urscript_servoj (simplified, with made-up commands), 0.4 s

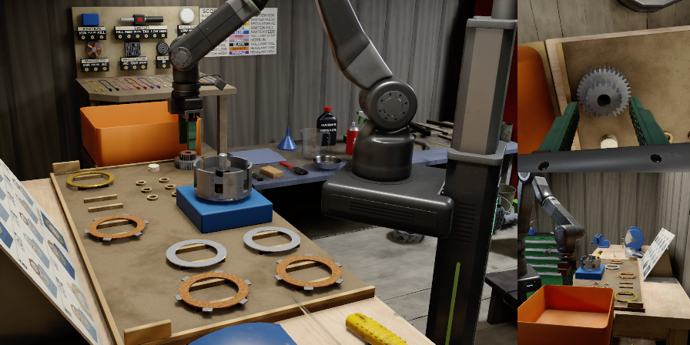R joints -27 39 90 0 51 -24, 518 160 956, 0 0 -100, -77 63 0, 54. Torso joints 500. Base. Camera -251 1359 1357, 41 -86 -32, -90 -43 2
servoj([-0.4699, 0.6807, 1.5733, 0.0018, 0.8862, -0.4165])
rq_move(129)
set_torso([0.500])
set_base([0.000, 0.000, 0.0000])

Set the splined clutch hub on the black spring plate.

servoj([-0.4715, 0.7206, 1.5894, 0.0019, 0.8306, -0.4151])
set_base([0.000, 0.000, -0.0001])
